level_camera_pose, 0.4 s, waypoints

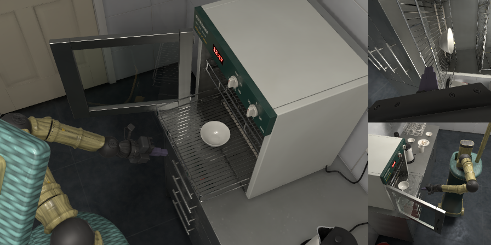R -48 1331 804, 84 50 21, 49 -87 12, 0. Camera 1381, 2 82 58, 100 -2 0
R488833451584550521549413512000

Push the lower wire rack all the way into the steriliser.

R490833452584550521549413512000
